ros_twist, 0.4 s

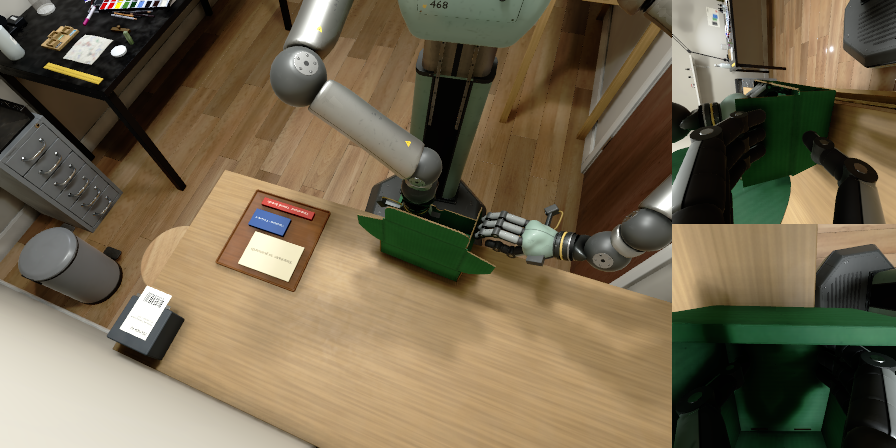R 437 -15 840, -1 0 -100, -100 7 1, 77, tips 0 -49 145, 23 47 146, 0 46 146, -23 45 146. L 446 159 930, -19 -84 -50, 12 49 -87, 42, tips 0 31 145, 23 -29 147, 0 -29 147, -23 -28 146. Base. Camera 914 12 1774, -43 -22 -88, -29 95 -9

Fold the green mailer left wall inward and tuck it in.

right_twist: {linear: {x: 0.000, y: 0.000, z: 0.000}, angular: {x: 0.00, y: 0.00, z: 0.00}}
right_gripper: {position: 0.077}
right_thumb: {thumb_x: 0.000, thumb_y: 0.000, thumb_z: 0.000}
right_index: {index_x: 0.000, index_y: 0.000, index_z: 0.000}
right_middle: {middle_x: 0.000, middle_y: 0.000, middle_z: 0.000}
right_ring: {ring_x: 0.000, ring_y: 0.000, ring_z: 0.000}
left_twist: {linear: {x: -0.014, y: -0.081, z: -0.031}, angular: {x: 0.87, y: -0.16, z: 0.11}}
left_gripper: {position: 0.042}
left_thumb: {thumb_x: 0.000, thumb_y: 0.000, thumb_z: 0.000}
left_index: {index_x: 0.000, index_y: 0.000, index_z: 0.000}
left_middle: {middle_x: 0.000, middle_y: 0.000, middle_z: 0.000}
left_ring: {ring_x: 0.000, ring_y: -0.002, ring_z: 0.001}
cmd_vel: {linear: {x: 0.000, y: 0.000}, angular: {z: 0.000}}
